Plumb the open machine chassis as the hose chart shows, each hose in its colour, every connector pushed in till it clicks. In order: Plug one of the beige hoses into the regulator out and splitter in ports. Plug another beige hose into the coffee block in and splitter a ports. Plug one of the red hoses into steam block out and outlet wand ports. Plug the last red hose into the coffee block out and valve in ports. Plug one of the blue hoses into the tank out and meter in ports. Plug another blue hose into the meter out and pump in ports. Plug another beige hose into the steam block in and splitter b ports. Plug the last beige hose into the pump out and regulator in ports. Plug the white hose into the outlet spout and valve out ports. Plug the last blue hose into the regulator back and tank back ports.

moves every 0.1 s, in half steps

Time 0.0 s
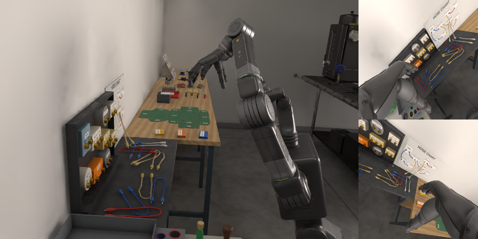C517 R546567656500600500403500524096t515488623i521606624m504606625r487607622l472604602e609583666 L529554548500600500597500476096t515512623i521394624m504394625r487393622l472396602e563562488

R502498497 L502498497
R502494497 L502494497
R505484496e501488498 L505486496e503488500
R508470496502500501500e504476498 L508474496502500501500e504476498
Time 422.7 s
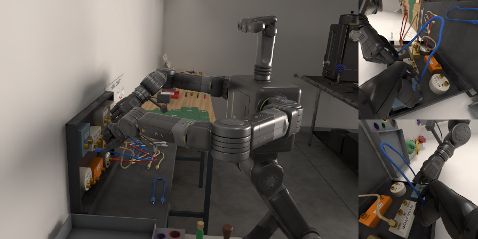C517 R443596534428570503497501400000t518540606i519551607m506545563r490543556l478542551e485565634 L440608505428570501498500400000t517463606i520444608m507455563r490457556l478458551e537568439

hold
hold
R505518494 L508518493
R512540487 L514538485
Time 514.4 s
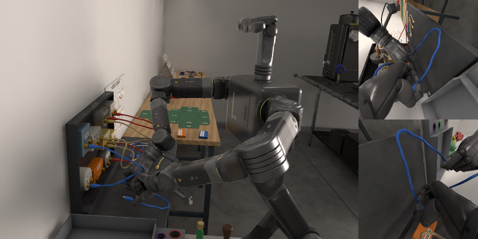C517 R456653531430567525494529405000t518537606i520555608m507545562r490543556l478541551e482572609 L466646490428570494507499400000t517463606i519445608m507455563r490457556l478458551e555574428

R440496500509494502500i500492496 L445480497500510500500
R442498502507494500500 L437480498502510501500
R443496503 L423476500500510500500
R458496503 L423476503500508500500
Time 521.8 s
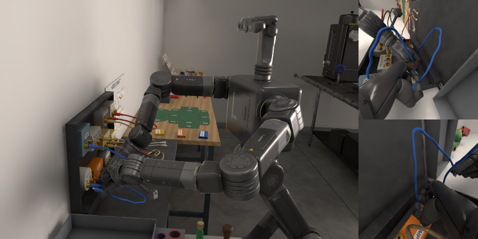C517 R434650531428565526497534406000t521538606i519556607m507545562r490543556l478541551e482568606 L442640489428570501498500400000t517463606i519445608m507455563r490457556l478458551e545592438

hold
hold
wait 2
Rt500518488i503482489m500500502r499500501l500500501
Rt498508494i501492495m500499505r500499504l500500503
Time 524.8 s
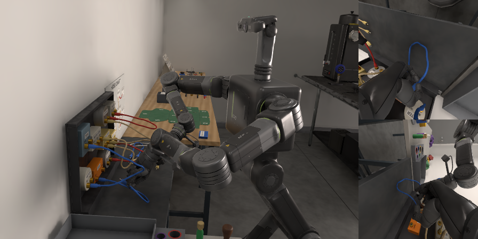C517 R481638554424564489513500401006t517532606i518562608m507544574r490540566l479540559e493575652 L455645514427549452498428430000t517462606i519445608m507455563r490457556l478458551e527595456

L414488491484500501500
R501498498 L434492496
L460494497
L485496496
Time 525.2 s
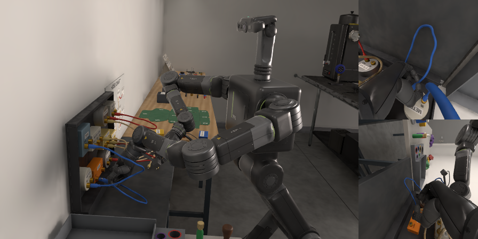C517 R481638554424564490513500401006t517532606i518562608m507544574r490540566l479540559e493574652 L441644513427545448498423436000t518462606i519445608m507455563r490457556l478458551e521593464

Lt501489494i501511493
Lt501493497i501507496
hold
hold
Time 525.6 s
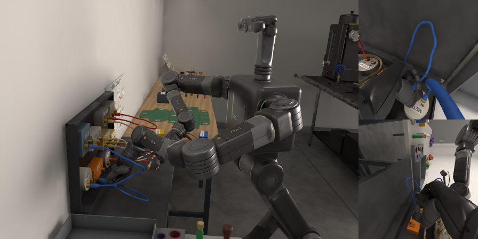C517 R481637554424564490513500401006t517532606i518562608m507544574r490540566l479540559e493574652 L440644513427545448498424436000t517462606i520445608m507455563r490457556l478458551e521593464

hold
R502498497
hold
R502496497e496492495
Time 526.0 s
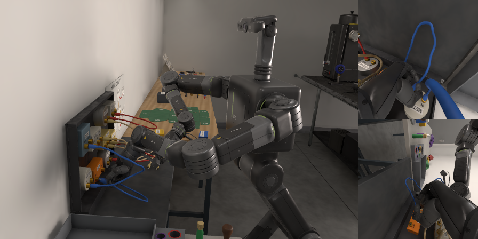C517 R481637554424564490513500401006t517532606i518562608m507544574r490540566l479540559e493574651 L440644513427545449498424436000t517462606i519445608m507455563r490457556l478458551e521593464

hold
hold
hold
L494504488499502502500
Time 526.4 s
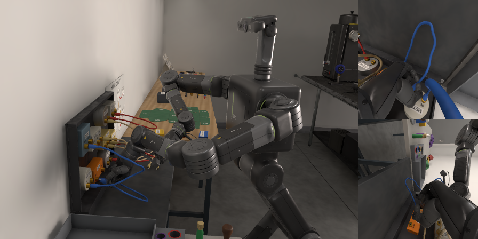C517 R481637554424564490513500401006t517532606i518562608m507544574r490540566l479540559e493573651 L440644513427545449498424436000t517462606i519445608m507455563r490457556l478458551e521593464

L487508480
L486508482
L492502494
R501498498
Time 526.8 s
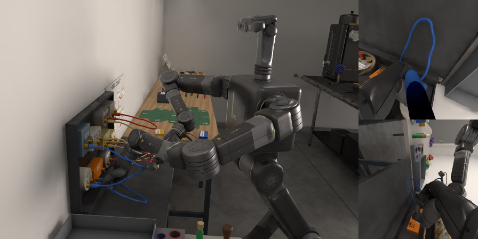C517 R481637553424564490513500401006t517532606i518562608m507544574r490540566l479540559e493573651 L438646510426544449498423436000t517462606i519445608m507455563r490457556l478458551e521593464

hold
hold
hold
L502496501501494496500
L500494503501488488500
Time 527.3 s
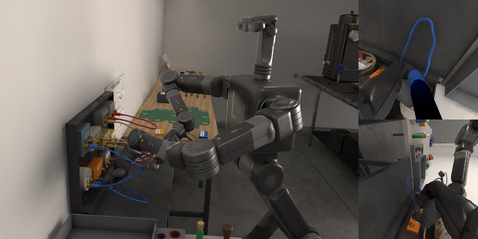C517 R481637553424564490513500401006t517532606i518562608m507544574r490540566l479540559e493573651 L438645510428545448498423436000t517462606i519445608m507455563r490457556l478458551e521593465

L499492504501484486500
L499492504501484488500
L498494503500490493500
L494496501
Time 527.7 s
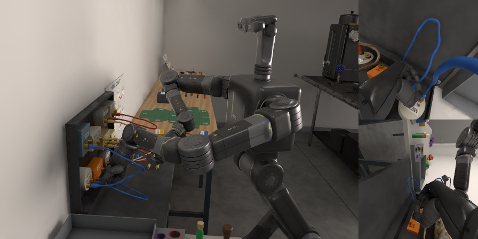C517 R481637554424564490513500401006t517532606i518562608m507544574r490540566l479540559e493573651 L437645511437551442498424435000t517462606i519445608m507455563r490457556l478458551e518592470

L494496498
L496496502
L498494503t502492496i501508495
L496494505t501490495i501510494
